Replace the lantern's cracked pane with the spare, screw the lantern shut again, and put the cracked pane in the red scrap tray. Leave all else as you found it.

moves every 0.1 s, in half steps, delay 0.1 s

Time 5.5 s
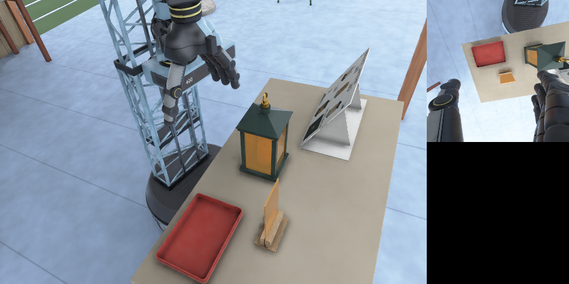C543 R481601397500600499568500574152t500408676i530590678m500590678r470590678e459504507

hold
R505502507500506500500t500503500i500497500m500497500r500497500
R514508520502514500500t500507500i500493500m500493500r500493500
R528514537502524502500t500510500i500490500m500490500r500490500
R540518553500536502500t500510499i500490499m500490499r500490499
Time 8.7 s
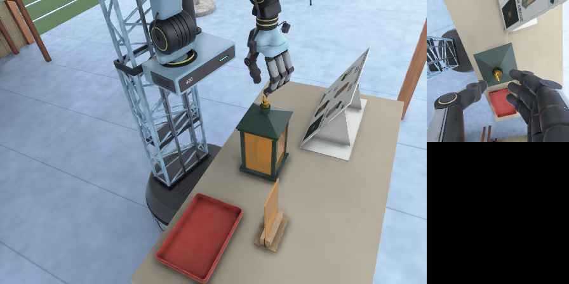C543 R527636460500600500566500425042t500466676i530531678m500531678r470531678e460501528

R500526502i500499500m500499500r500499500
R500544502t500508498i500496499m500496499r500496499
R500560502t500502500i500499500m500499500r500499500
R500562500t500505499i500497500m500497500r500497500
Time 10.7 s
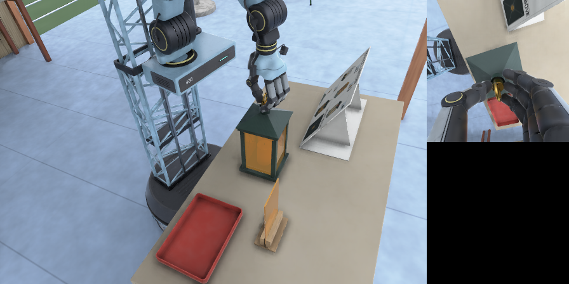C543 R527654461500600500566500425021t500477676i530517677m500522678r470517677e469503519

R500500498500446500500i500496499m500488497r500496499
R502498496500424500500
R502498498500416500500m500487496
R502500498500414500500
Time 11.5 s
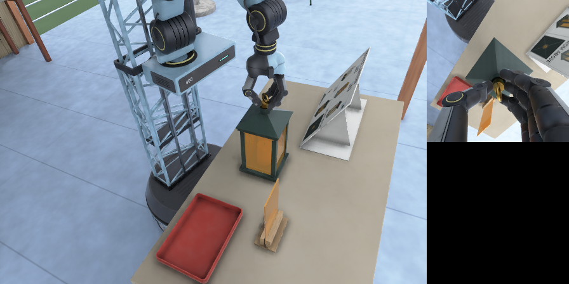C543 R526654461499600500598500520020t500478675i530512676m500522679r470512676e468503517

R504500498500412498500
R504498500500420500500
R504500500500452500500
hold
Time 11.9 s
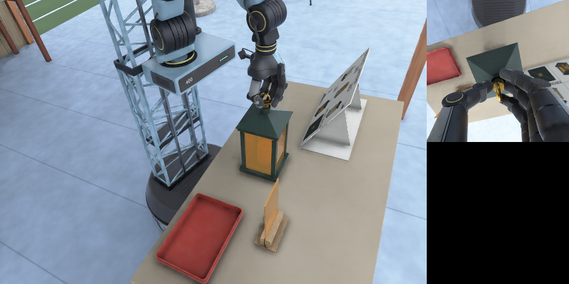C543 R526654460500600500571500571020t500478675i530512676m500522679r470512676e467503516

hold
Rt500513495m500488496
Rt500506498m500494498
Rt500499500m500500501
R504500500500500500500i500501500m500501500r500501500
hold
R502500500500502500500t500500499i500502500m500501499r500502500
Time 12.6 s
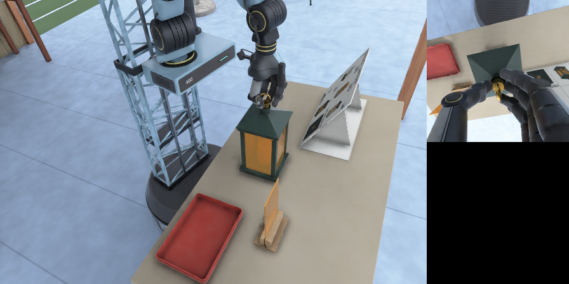C543 R526654461500600500569500572023t500476676i530512676m500523679r470512676e467503516

Rt500499500i500503500m500502500r500503500
R502498500500500500500t500495500i500507501m500505500r500507501
R502496500500496500500t500491500i500513502m500507500r500514502
R502490502496496504500t500489500i500514502r500514502
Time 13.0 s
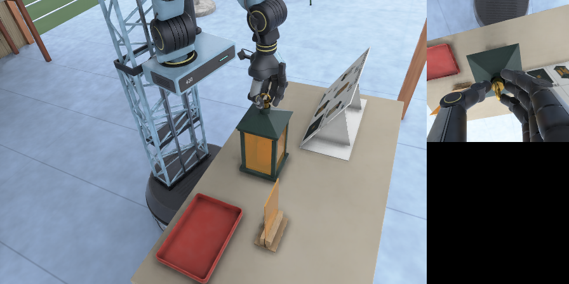C543 R527654461500600500570500572028t500474676i530515676m500525679r470515676e467503516

R504482504491500509500t500494500
R509478509489500511500t500499500i500506500r500506500
R517480510487500513500i500503500r500503500
R530490501491508509500
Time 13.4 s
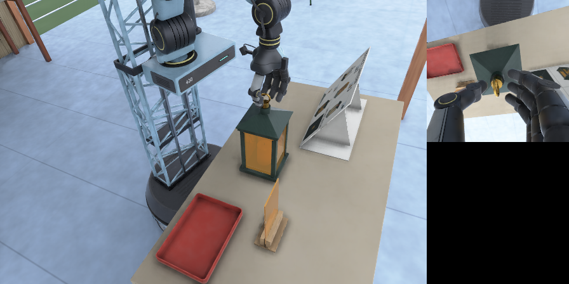C543 R528651462495600495568507573042t500466676i530529678m500531679r470529678e466503519

R539496492495516506500
R541500494498518504500
R537500508500518502500
R530500521500518500500
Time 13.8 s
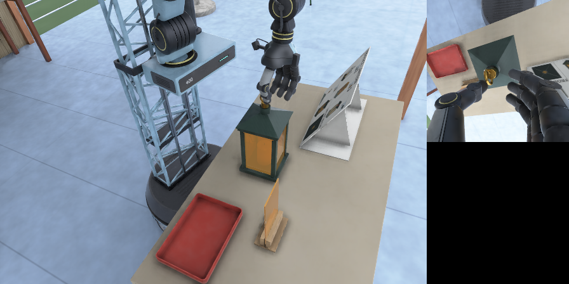C543 R535649461489599491574514566041t500467676i530530678m500531679r470530678e471504517

R521500528500518500500
R504500533500520498500t500502500
R492500531500520498500
R477500524500518500500t500502500
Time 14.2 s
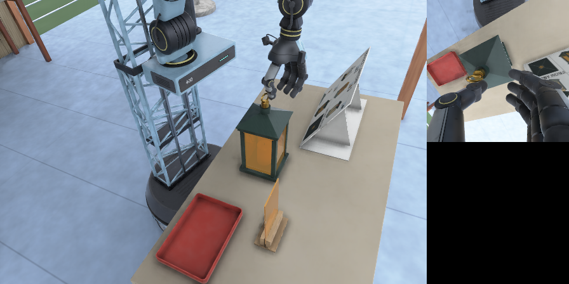C543 R539649467488599492583514555041t500466676i530530678m500531679r470530678e474504517

R468498513500518500500
R464498498500520500500
R463500486500520500500t500498500
R473500471502520500500
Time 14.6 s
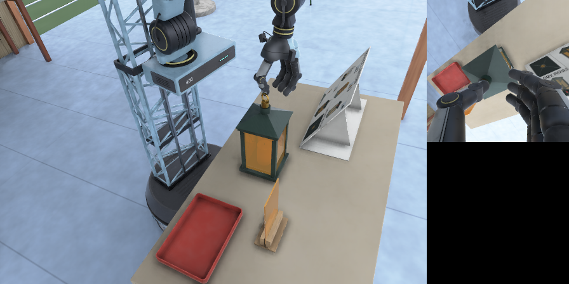C543 R533649470487599494589514542037t500470676i530530678m500531679r470530678e470503521

R482500460502518500500t500496500
R497500455500518500500t500496501
R509500457500518500500t500496501
R524500462500518500500
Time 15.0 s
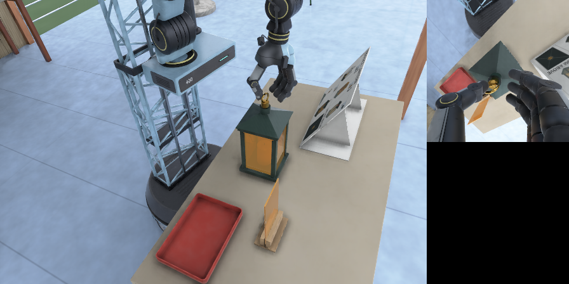C543 R530649462487599496595514529040t500468676i530530678m500531679r470530678e471504518

R533500472498518500500t500499500
R540500486498518500500
R538500502500518500500t500502499
R530500515500518500500t500503499
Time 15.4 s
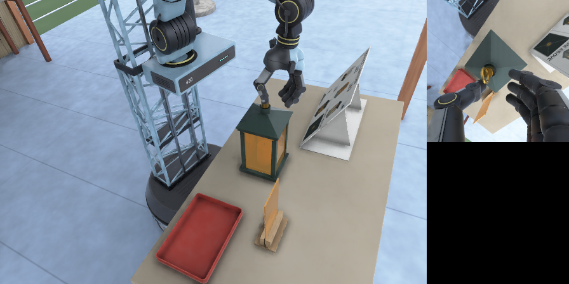C543 R536649456487599498598514516044t500463676i530530678m500531679r470530678e476506513

R523500525500518500500t500504499
R509500531500520500500t500504499
R494500534500520500500t500504500
R479498528500520500500
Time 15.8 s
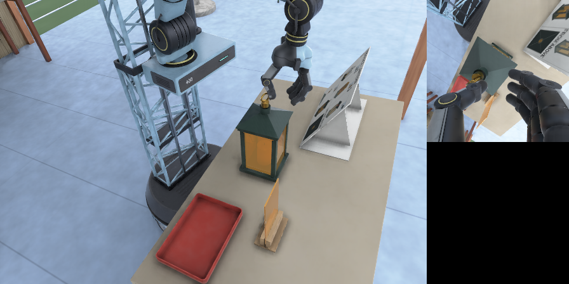C543 R541649461486599500599514502041t500467675i530530678m500531679r470530678e478506513

R468498517500518500500
R462500502500518500500
R461500490500520500500t500497501
R466500478500520500500t500496501
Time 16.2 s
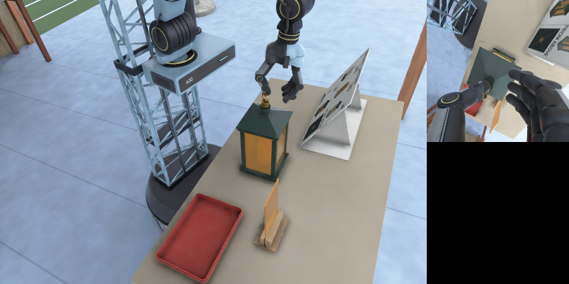C543 R535649465486599502598514488036t500472675i530530678m500531679r470530678e475505516

R474500465500518500500t500495501
R487500456500518500500t500495501
R499500454500518500500t500496501
R515500459500518500500t500498500
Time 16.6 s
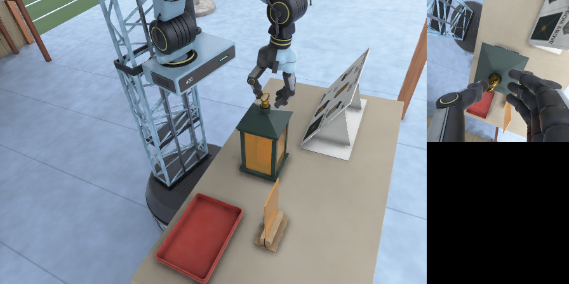C543 R530649459487599504596514474041t500467676i530530678m500531679r470530678e474505514

R528500469500518500500
R532500483500518500500t500502499
R533500496500516500500
R522500500500510500500t500504499
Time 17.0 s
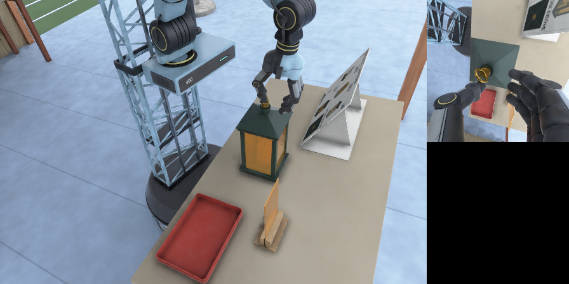C543 R534649452487599506591514461045t500463677i530530678m500531679r470530678e478507509

Rt500505499
hold
Rt500504499
R502500502500502500500
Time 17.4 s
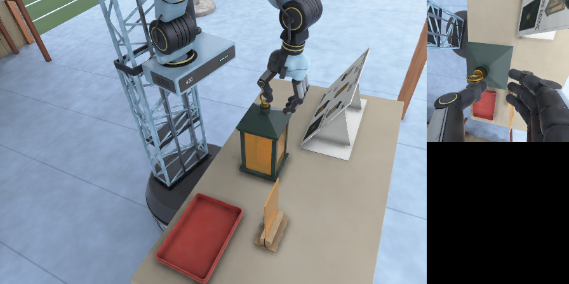C543 R537649452487599507589514457041t500467676i530530678m500531679r470530678e480508509

R511500511500508500500
R518500520498516500500
R511500527498520500500t500501500
R498500532500520500500t500500501
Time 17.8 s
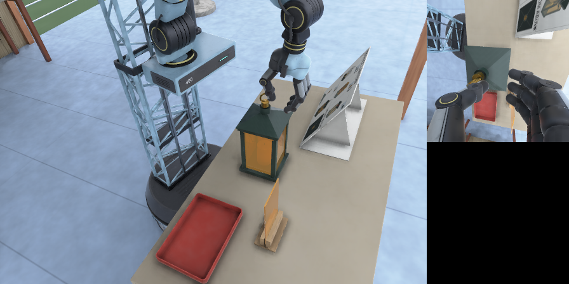C543 R539649454488599507587514452038t500469675i530530678m500531679r470530678e480508509

R481498530500520500500t500498501
R469500523500518500500
R462500512500518500500t500496501
R458500499502520500500t500495501
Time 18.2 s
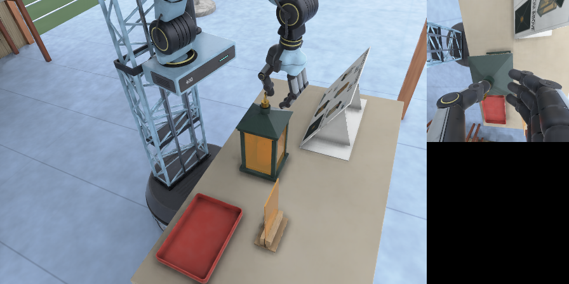C543 R536649460489599508579514440036t500471675i530530678m500531679r470530678e477506513

R460500483502518500500t500494502
R465500470500518500500
R478500461500518500500t500496501
R491498457500518500500
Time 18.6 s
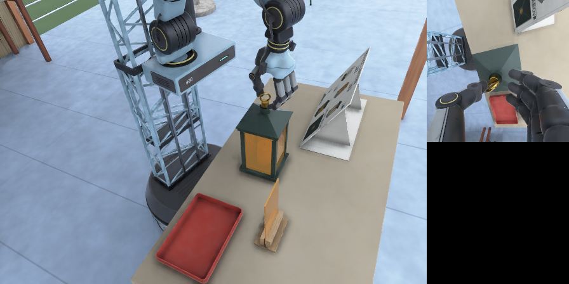C543 R528649457490599510570514430042t500466677i530530678m500531679r470530678e474505514

R507500458500518500500
R518500466500518500500t500502499
R528500479500518500500t500504499
R533500492498520500500t500505499
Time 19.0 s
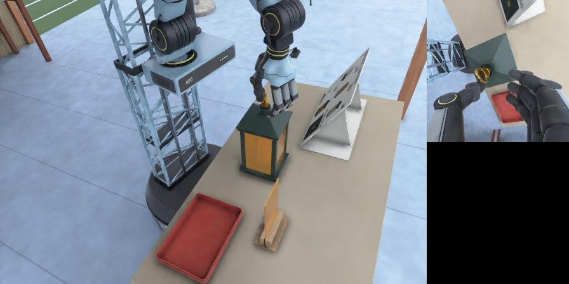C543 R529649449492599512559514421045t500462677i530530678m500531679r470530678e477507509

R531500508498520502500t500505499
R528500521500518500500t500504499
R515500530500518500500
R502500534500520500500
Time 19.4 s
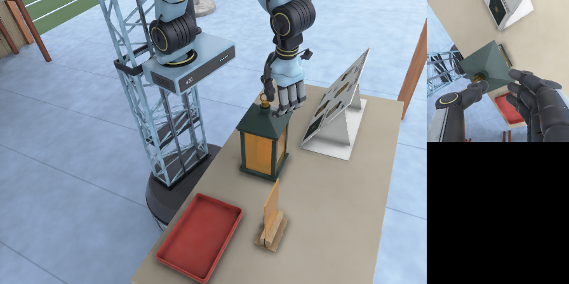C543 R535649450493599513547514413039t500468676i530530678m500531679r470530678e480508508

R486498535500520500500
R472500531500518500500
R462500518500518500500t500497501
R459500508498518500500t500496501
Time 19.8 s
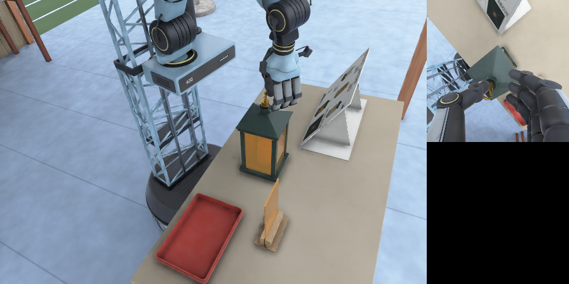C543 R533649457495599513535514407037t500471675i530530678m500531679r470530678e477506513

R471506511492510497500
R484512518486504496500t500496501
R492518519482500496500
R499520512482498496500t500499500
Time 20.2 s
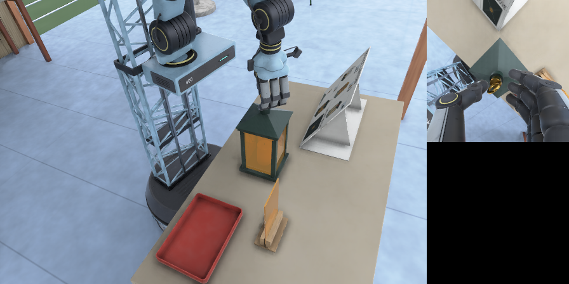C543 R527650459498600508526509404040t500467676i530530678m500531679r470530678e471504517

R499514506490500497500t500501500
R500508502
hold
hold
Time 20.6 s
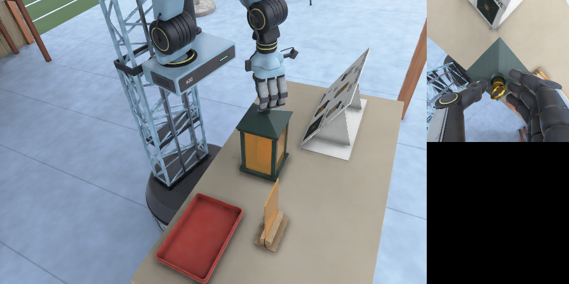C543 R527653461500600501527501404041t500467676i530530678m500531679r470530678e470503520

hold
Rt500504500i500498501m500495500r500498501
Rt500508500i500494501m500492500r500494501
Rt500510499i500491500m500489499r500491500
Rt500511500i500489500m500494500r500489500
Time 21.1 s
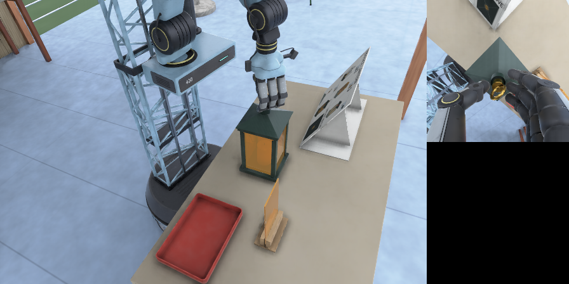C543 R527653461500600501527501404030t500472676i530527678m500525679r470527678e470503520

Rt500505500i500494500m500494500r500494500
Rt500499500i500495500m500499500r500495500
R500500500500480500500t500504498i500499499m500496498r500499499
R500500500500446500500t500510496i500497498m500493497r500497498
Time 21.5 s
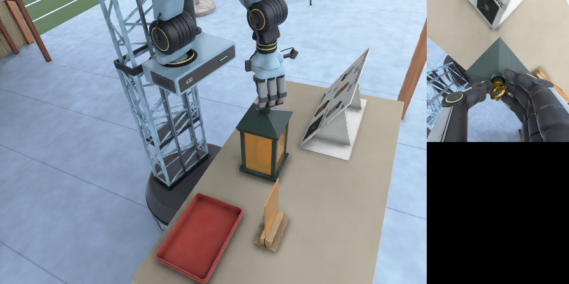C543 R527653461500600501528501404023t500476676i530518678m500523679r470518678e470503520

R500500500500424500500t500515495i500496498m500491497r500496498
R500500498500416498500t500513495
R500498498500414498500t500513495i500497499m500491497r500497499
R500498496500414500500m500490497
